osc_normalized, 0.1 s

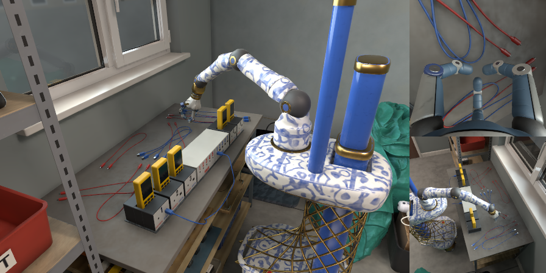R 691 -231 811, 33 9 -94, 68 -71 17, 20, tips 0 -19 133, 16 9 132, -16 9 132. Base. Camera -124 1055 1501, 43 -77 -47, -88 -47 -4

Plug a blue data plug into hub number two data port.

[0.035, 0.006, -0.046, 0.000, 0.000, 0.000, 0.71, 0.000, 0.000, 0.000, 0.000, 0.000, 0.000, 0.000, 0.000, 0.000, 0.000, 0.000, 0.000]
